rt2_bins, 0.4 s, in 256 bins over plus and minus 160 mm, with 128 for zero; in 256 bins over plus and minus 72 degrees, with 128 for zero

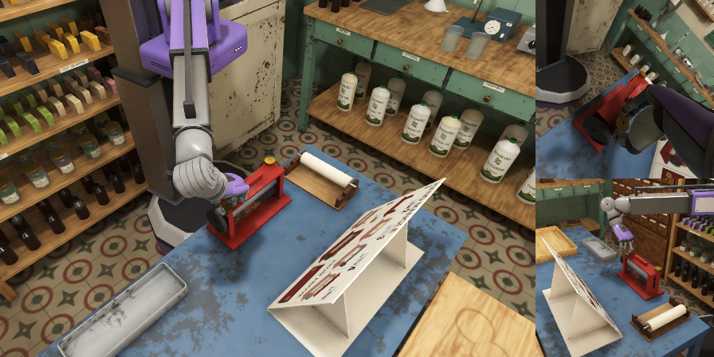R 494 -436 145, 0 -3 -100, -2 100 -3, 23, tips 14 28 122, 24 65 123, 6 66 123, -8 29 64, -17 31 56. Base. Camera 877 -885 852, -35 60 -72, 85 52 2

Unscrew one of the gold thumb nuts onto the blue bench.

0 128 127 128 128 128 120 184 128 124 128 128 132 128 128 130 128 128 128 128 127 128 127 128 128 128
